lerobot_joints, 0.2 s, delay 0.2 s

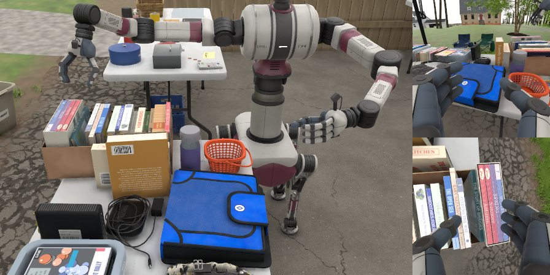R joints 165 90 56 64 -101 -88 62, 476 -793 310, 40 -18 -90, -5 -98 18, 65, tips 0 -42 145, 23 41 147, 0 40 147, -23 40 147. L joints 96 23 83 61 6 -38 -21, 753 -48 243, 23 -97 -9, -97 -22 -14, 59, tips 0 39 145, 23 -38 147, 0 -38 147, -23 -38 147. Torso joints 140. Camera 1839 -406 838, -87 5 -49, 5 100 0
{"right_j1.pos": 165.4, "right_j2.pos": 89.6, "right_j3.pos": 55.9, "right_j4.pos": 63.8, "right_j5.pos": -100.7, "right_j6.pos": -88.2, "right_j7.pos": 62.2, "right_grip.pos": 51, "right_thumb_x.pos": 0.0, "right_thumb_y.pos": -42.0, "right_thumb_z.pos": 144.8, "right_index_x.pos": 23.0, "right_index_y.pos": 40.9, "right_index_z.pos": 146.6, "right_middle_x.pos": 0.0, "right_middle_y.pos": 40.3, "right_middle_z.pos": 146.7, "right_ring_x.pos": -23.0, "right_ring_y.pos": 40.3, "right_ring_z.pos": 146.5, "left_j1.pos": 96.3, "left_j2.pos": 22.8, "left_j3.pos": 83.2, "left_j4.pos": 60.6, "left_j5.pos": 5.8, "left_j6.pos": -38.4, "left_j7.pos": -21.4, "left_grip.pos": 47, "left_thumb_x.pos": 0.0, "left_thumb_y.pos": 39.2, "left_thumb_z.pos": 144.6, "left_index_x.pos": 23.0, "left_index_y.pos": -37.6, "left_index_z.pos": 146.6, "left_middle_x.pos": 0.0, "left_middle_y.pos": -37.6, "left_middle_z.pos": 146.9, "left_ring_x.pos": -23.0, "left_ring_y.pos": -37.9, "left_ring_z.pos": 146.9, "t1.pos": 139.9}

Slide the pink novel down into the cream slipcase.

{"right_j1.pos": 166.0, "right_j2.pos": 90.2, "right_j3.pos": 56.6, "right_j4.pos": 64.6, "right_j5.pos": -101.3, "right_j6.pos": -88.9, "right_j7.pos": 62.5, "right_grip.pos": 52, "right_thumb_x.pos": 0.0, "right_thumb_y.pos": -42.5, "right_thumb_z.pos": 144.8, "right_index_x.pos": 23.0, "right_index_y.pos": 41.3, "right_index_z.pos": 146.6, "right_middle_x.pos": 0.0, "right_middle_y.pos": 40.6, "right_middle_z.pos": 146.7, "right_ring_x.pos": -23.0, "right_ring_y.pos": 40.8, "right_ring_z.pos": 146.5, "left_j1.pos": 96.4, "left_j2.pos": 22.9, "left_j3.pos": 83.2, "left_j4.pos": 60.8, "left_j5.pos": 5.8, "left_j6.pos": -38.3, "left_j7.pos": -21.4, "left_grip.pos": 48, "left_thumb_x.pos": 0.0, "left_thumb_y.pos": 39.6, "left_thumb_z.pos": 144.6, "left_index_x.pos": 23.0, "left_index_y.pos": -37.5, "left_index_z.pos": 146.5, "left_middle_x.pos": 0.0, "left_middle_y.pos": -38.4, "left_middle_z.pos": 146.1, "left_ring_x.pos": -23.0, "left_ring_y.pos": -37.7, "left_ring_z.pos": 147.1, "t1.pos": 139.9}
